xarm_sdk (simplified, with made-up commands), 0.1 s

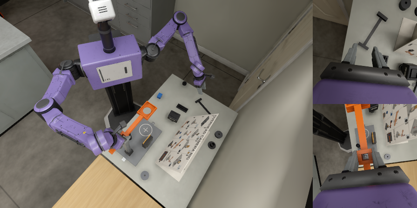R 533 -54 360, -28 42 -86, 83 56 1, 40. L 306 566 145, 36 28 -89, 61 -79 0, 45. Base. Camera 812 -30 1166, -43 20 -88, 34 94 5
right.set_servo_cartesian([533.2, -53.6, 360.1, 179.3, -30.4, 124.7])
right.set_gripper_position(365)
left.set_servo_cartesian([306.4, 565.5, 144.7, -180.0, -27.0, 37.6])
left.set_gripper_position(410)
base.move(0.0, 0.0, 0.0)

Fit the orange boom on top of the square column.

right.set_servo_cartesian([532.4, -53.2, 354.9, 179.2, -30.8, 124.8])
right.set_gripper_position(271)
left.set_servo_cartesian([306.1, 565.8, 144.7, -180.0, -27.0, 37.6])
base.move(-0.1, 0.0, 0.0)
